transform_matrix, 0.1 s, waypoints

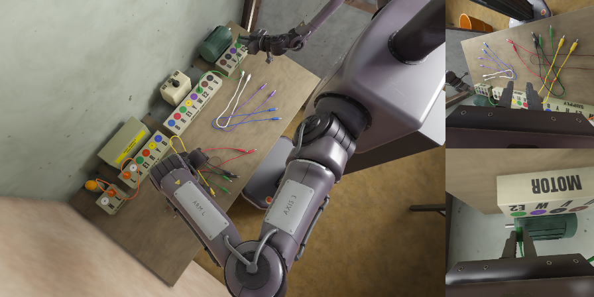R 537 -232 917, 86 0 -51, 0 100 0, 11. L 304 363 1103, -4 -50 -87, 19 85 -50, 24. Base. Camera 173 486 1939, 11 -23 -97, -81 -59 5
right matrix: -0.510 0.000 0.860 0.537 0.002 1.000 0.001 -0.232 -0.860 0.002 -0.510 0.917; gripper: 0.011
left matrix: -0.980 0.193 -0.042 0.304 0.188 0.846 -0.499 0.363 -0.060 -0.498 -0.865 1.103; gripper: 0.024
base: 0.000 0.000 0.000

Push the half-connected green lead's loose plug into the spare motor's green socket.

right matrix: -0.511 -0.001 0.860 0.537 0.002 1.000 0.002 -0.230 -0.860 0.002 -0.511 0.912; gripper: 0.000
left matrix: -0.981 0.192 -0.037 0.303 0.185 0.846 -0.500 0.363 -0.065 -0.497 -0.866 1.103
